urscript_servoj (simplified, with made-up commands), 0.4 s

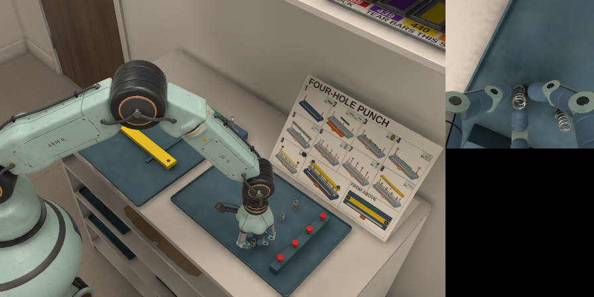R joints 41 54 86 4 37 -45, 419 -379 33, -1 0 -100, 100 2 -1, 20, tips 0 -18 147, 16 9 146, -16 9 147. Torso joints 319. Base. Camera -131 -816 1125, 49 48 -73, 70 -71 0
servoj([0.7174, 0.9403, 1.5047, 0.0670, 0.6460, -0.7914])
rq_move(219)
set_thumb([0.000, -0.018, 0.147])
set_index([0.016, 0.009, 0.146])
set_middle([-0.016, 0.009, 0.147])
set_torso([0.319])
set_base([0.000, 0.000, 0.0000])

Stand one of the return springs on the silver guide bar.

servoj([0.7175, 0.9399, 1.5080, 0.0679, 0.6407, -0.7922])
rq_move(237)
set_thumb([0.000, -0.012, 0.147])
set_index([0.012, 0.007, 0.147])
set_middle([-0.012, 0.006, 0.147])
